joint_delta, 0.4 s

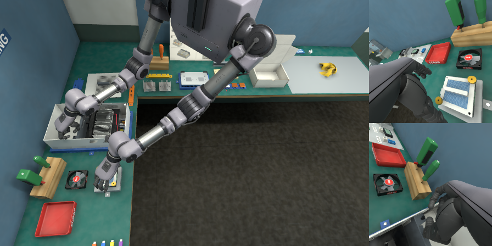R joints 24 4 66 -3 -52 11, 618 -323 151, 1 0 -100, 98 -18 1, 8, tips 15 30 108, 22 63 110, 5 44 74, -11 40 66, -27 38 59. L joints 33 -17 49 156 48 -165, 633 -22 150, 0 0 -100, -100 0 0, 96, tips 15 12 123, 26 -105 124, 5 -106 125, -16 -106 122, -40 -102 103. Torso joints 703. Base. Camera 680 378 1067, -46 -29 -84, -63 77 8

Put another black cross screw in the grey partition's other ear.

R499501531503469497501t500500500i500500500m500500500r500500500l500500500 B500500500
